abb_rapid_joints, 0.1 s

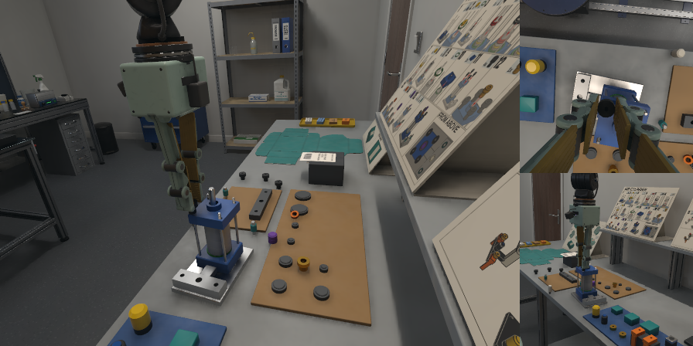R joints -13 24 125 0 31 36, 603 134 985, 0 0 -100, 39 92 0, 23. Torso joints 99. Camera 707 -368 1248, 6 91 -42, 99 -9 -5
MoveAbsJ [-13.2,24.0,124.7,-0.1,31.3,36.0], vmax, fine, tool0;
g_MoveTo 23.4;
Set_torso [98.6];

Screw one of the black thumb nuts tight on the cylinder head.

MoveAbsJ [-13.1,23.9,124.7,0.2,31.2,56.6], vmax, fine, tool0;
g_MoveTo 14.2;
